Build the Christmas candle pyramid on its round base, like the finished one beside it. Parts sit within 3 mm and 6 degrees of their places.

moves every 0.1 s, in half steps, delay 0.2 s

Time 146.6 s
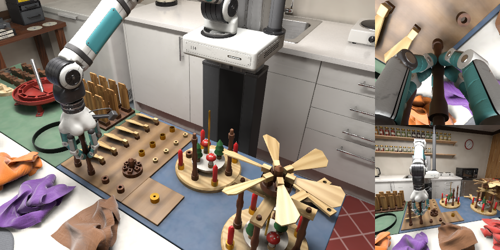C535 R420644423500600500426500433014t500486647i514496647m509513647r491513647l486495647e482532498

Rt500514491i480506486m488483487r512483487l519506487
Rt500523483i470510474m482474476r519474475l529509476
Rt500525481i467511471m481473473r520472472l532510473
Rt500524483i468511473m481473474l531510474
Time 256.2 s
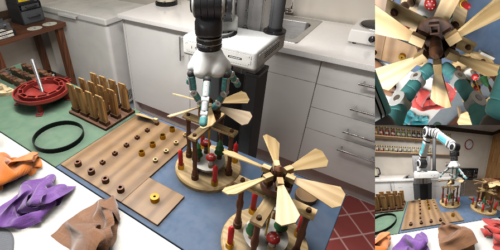C535 R511604421502600497544496410152t500382627i612464629m509508648r428599625l489496648e526494519

R503510505
R501506504499500502500
R501502504
hold
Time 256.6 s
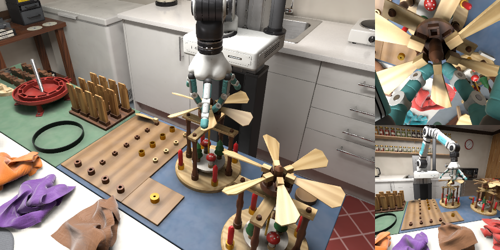C535 R511606421501600496544496410152t500382627i612464629m509508648r428599625l489496648e526494518

hold
hold
hold
Rm505507500l492497500
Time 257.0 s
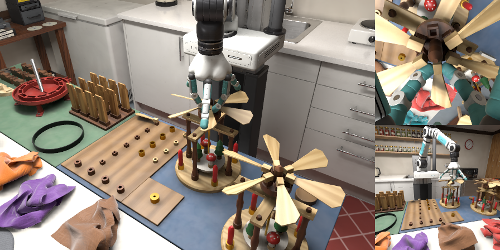C535 R512606421501600496544496410152t500382627i612464629m509508648r428599625l489496648e526494518

hold
Rl492497500
Rm503505501l494498501
Rm500502500l498500500
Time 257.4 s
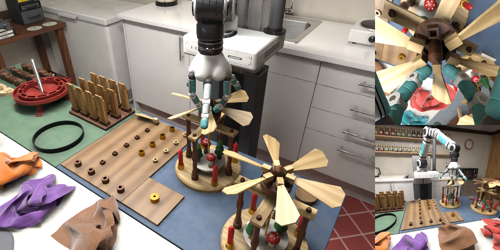C535 R512606421501600496544496410157t500382627i612464629m512514648r428599625l483494648e526494518

Rm499500499
Rl501501499
Rm499500499
Rl500500499
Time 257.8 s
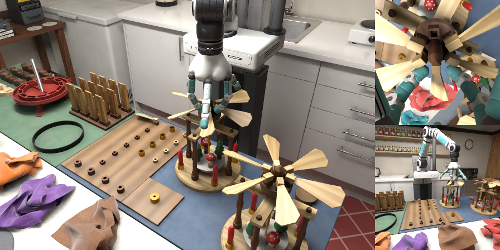C535 R512606421501600496544496410157t500382627i612464629m512515648r428599625l481493648e526494518

Rm500501499
hold
hold
R501486504m500501500
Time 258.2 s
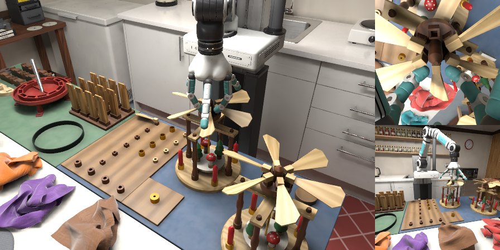C535 R512606421501600496544496410157t500382627i612464629m512515646r428599625l481494647e526494518

R498472506500502500500
R494456513500512500500
R487448525500524500500
R469464549501538498500
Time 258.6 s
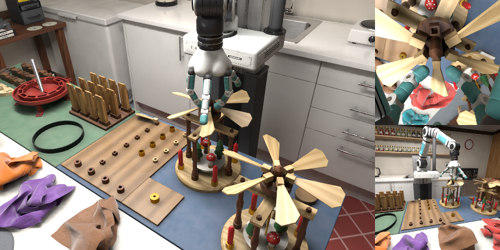C535 R511600422501600496541496409158t500382627i612464629m512516646r428599625l481494647e527493521

R454488572501550498500
R447504585502556499500
R443510590502556499500
R441514589502556499500
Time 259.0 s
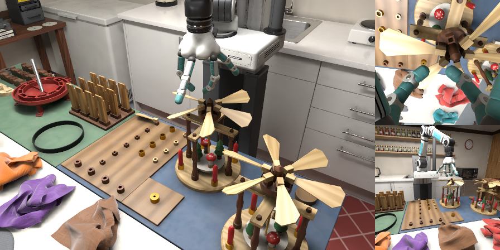C535 R502596435501600496507496400158t500382627i612464629m512516646r428599625l481494647e526489533

R443518590502556499500
R447530583502558499500
R451546576502558501500
R458564567502556501500
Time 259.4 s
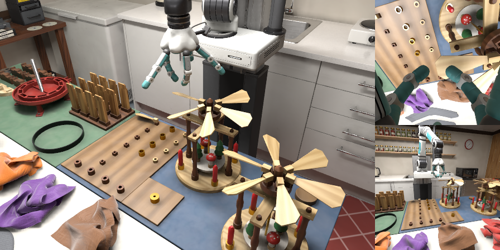C535 R490601454501600497465498406158t500382627i612464629m512516646r428599625l481494647e525486543

R462576562502556501500
R462582560502556501500
R462582560502556501500
R464582560502556501500
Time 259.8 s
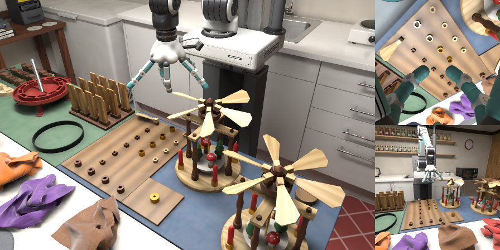C535 R481616467500600498429499430158t500382627i612464629m512516646r428599625l481494647e522487541

R464582560502556501500
R462582560500556500500
R463582558500556500500
R468578555502552501500
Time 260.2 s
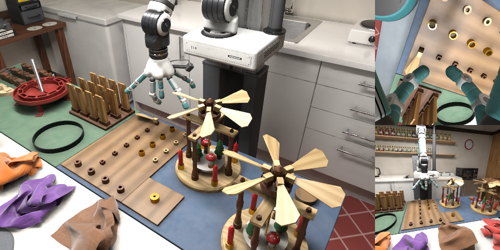C535 R474632478500600499408500461158t500382627i612464629m512516646r428599625l481494647e516489536

R472572546502544501500
R481554532499528502500
R491534518499512502500
R498516508
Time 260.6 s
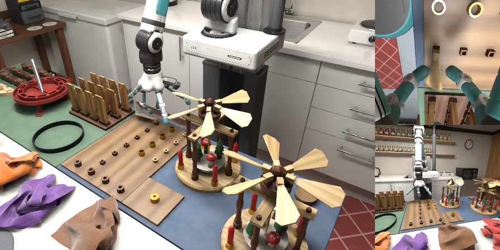C535 R466649488500600500400500498158t500382627i612464629m512516646r428599625l481494647e502496527

hold
R501500502500500500500
R501498502
hold
hold
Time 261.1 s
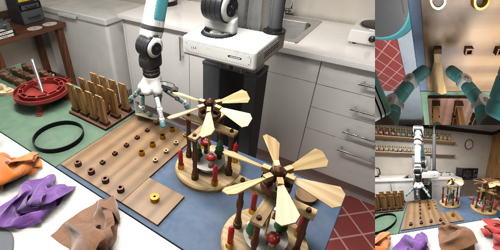C535 R466651489500600500400500499158t500382627i612464629m512516646r428599625l481494647e501497526

hold
R499514502
R499526502
R501532502
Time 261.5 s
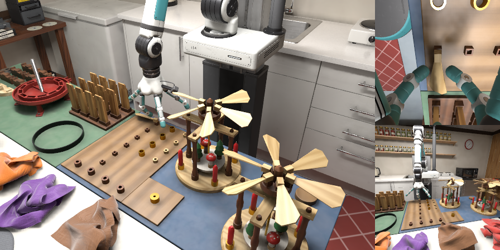C535 R466651489500600500400500499158t500382627i612464629m512516646r428599625l481494647e501496526

R501530502
R501524502
R501516502
R501508502
